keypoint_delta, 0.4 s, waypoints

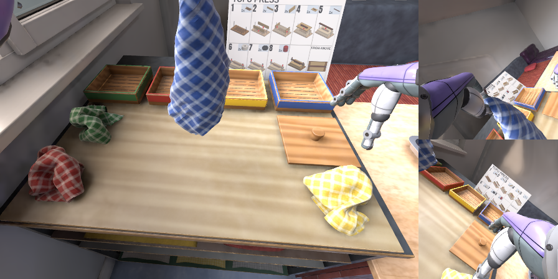R 280 249 259, 0 100 0, 0 0 100, 96, tips 15 -12 123, 21 106 124, 4 106 125, -13 107 122. L -30 50 320, 28 87 41, -50 50 -71, 0, tips 14 -41 125, 21 -49 125, 4 -48 125, -12 -47 121. Base. Head 0 50. Camera 432, 0 77 64, 100 0 0

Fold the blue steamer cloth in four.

L500500500t507458474i497526485m502514492r500500500 B500500500 E500500
